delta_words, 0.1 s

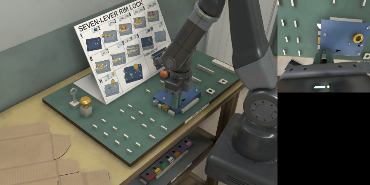R 150 813 999, 0 100 0, 56 0 83, 14. Base. Camera 1694, 1 61 79, 100 -2 0

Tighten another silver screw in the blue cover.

R near 1 ccw 30 B500500500
